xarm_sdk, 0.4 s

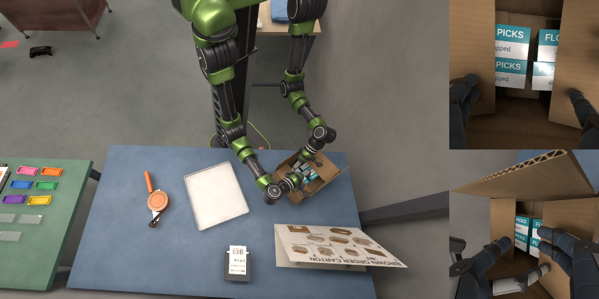R 584 -93 948, 19 68 -71, 14 -73 -67, 35, tips 0 -26 146, 12 26 147, -12 26 147. L 520 -19 888, 14 1 -99, -4 -100 -1, 125, tips 0 72 145, 12 -71 147, -12 -70 147. Base. Camera 597 -550 1910, -35 23 -91, 59 81 -3
right.set_servo_cartesian([584.1, -93.1, 948.5, -136.5, -13.5, -1.7])
right.set_gripper_position(234)
right.move_thumb(0.0, -26.0, 145.6)
right.move_index(11.5, 25.7, 146.6)
right.move_middle(-11.5, 25.9, 146.8)
left.set_servo_cartesian([519.8, -18.7, 887.6, -179.2, -8.2, -2.4])
left.set_gripper_position(844)
left.move_thumb(0.0, 72.1, 145.3)
left.move_index(11.5, -70.6, 146.7)
left.move_middle(-11.5, -69.9, 147.0)
base.move(0.0, 0.0, 0.0)

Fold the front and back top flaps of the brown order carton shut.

right.set_servo_cartesian([638.4, -94.8, 1019.1, -139.2, -5.5, 0.5])
right.set_gripper_position(133)
right.move_thumb(0.0, -14.8, 142.6)
right.move_index(11.5, 17.3, 144.8)
right.move_middle(-11.5, 17.4, 145.0)
left.set_servo_cartesian([521.0, -16.5, 876.3, -179.1, -8.3, -1.9])
left.set_gripper_position(744)
left.move_thumb(0.0, 68.0, 146.8)
left.move_index(11.5, -69.8, 146.8)
left.move_middle(-11.5, -64.9, 148.0)
